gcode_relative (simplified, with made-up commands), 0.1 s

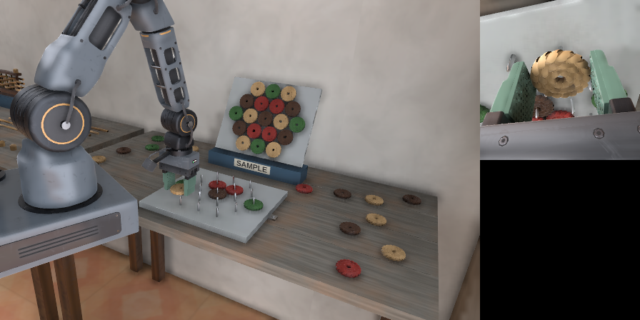R 362 37 77, 0 0 -100, -39 92 0, 55. Base. Camera -100 -742 524, 61 70 -37, 77 -64 6

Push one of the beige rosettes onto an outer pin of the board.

G91 G1 X-0.4 Y0.0 Z-5.1 A0.0 B0.0 C0.0 S44.9
